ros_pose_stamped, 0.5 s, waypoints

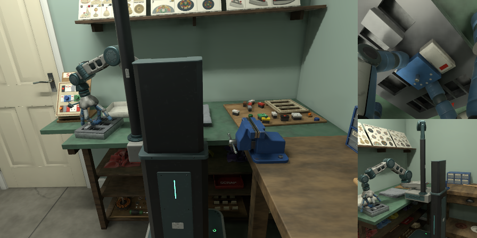R 295 516 60, -2 -21 -98, 99 -15 1, 39, tips 0 -28 156, 98 0 156, 0 30 157, -97 0 156. Base. Camera -894 -99 539, 92 10 -37, 8 -100 -6
pose: {position: {x: 0.2947, y: 0.5160, z: 0.0597}, orientation: {x: 0.754, y: 0.649, z: -0.074, w: 0.073}}
gripper: {position: 0.0392}
thumb: {thumb_x: 0.0000, thumb_y: -0.0280, thumb_z: 0.1564}
index: {index_x: 0.0978, index_y: 0.0000, index_z: 0.1558}
middle: {middle_x: 0.0000, middle_y: 0.0302, middle_z: 0.1570}
ring: {ring_x: -0.0972, ring_y: 0.0000, ring_z: 0.1556}
base: {forward: 0.0000, left: 0.0000, turn_left: 0.000}

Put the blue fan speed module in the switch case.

pose: {position: {x: 0.2951, y: 0.5160, z: 0.0583}, orientation: {x: 0.754, y: 0.648, z: -0.074, w: 0.073}}
gripper: {position: 0.0502}
thumb: {thumb_x: 0.0000, thumb_y: -0.0333, thumb_z: 0.1564}
index: {index_x: 0.0998, index_y: 0.0000, index_z: 0.1548}
middle: {middle_x: 0.0000, middle_y: 0.0351, middle_z: 0.1572}
ring: {ring_x: -0.0992, ring_y: 0.0000, ring_z: 0.1546}
